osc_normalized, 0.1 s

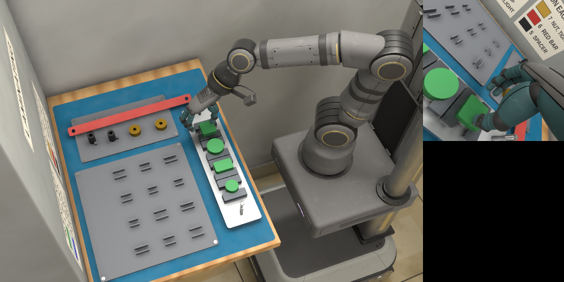R 380 -95 877, 0 0 -100, 100 1 0, 41, tips 13 13 105, 20 65 105, 6 67 106. Base. Camera 614 655 1980, -18 -52 -83, -94 33 0

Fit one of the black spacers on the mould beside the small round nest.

[0.141, -0.042, 0.002, 0.000, 0.000, 0.000, 0.27, 0.000, 0.006, 0.000, 0.000, -0.007, 0.000, 0.000, -0.010, 0.000, 0.000, 0.000, 0.000]
